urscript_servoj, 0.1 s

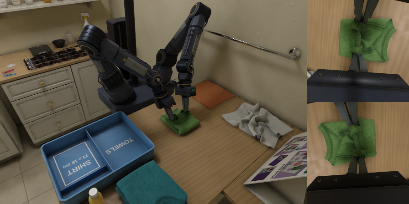R joints 7 27 36 125 -68 33 -11, 416 -62 63, 36 20 -91, 93 -4 36, 6. L joints -4 27 26 124 -64 30 -11, 414 44 62, 36 -21 -91, -93 -4 -36, 4. Torso joints 450. Base. Camera 964 -587 733, -63 48 -61, 60 80 0
servoj([0.1154, 0.4727, 0.6252, 2.1802, -1.1816, 0.5828, -0.1896]) # right
rq_move(241) # right
servoj([-0.0673, 0.4663, 0.4602, 2.1674, -1.1217, 0.5242, -0.1959]) # left
rq_move(246) # left
set_torso([0.450])
set_base([0.000, 0.000, 0.0000])

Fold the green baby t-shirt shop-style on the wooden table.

servoj([0.0485, 0.4658, 0.5533, 2.2705, -1.3664, 0.5257, 0.0201]) # right
rq_move(244) # right
servoj([-0.1443, 0.4630, 0.3804, 2.2527, -1.3000, 0.4626, 0.0107]) # left
rq_move(251) # left
set_base([0.000, 0.000, 0.0004])
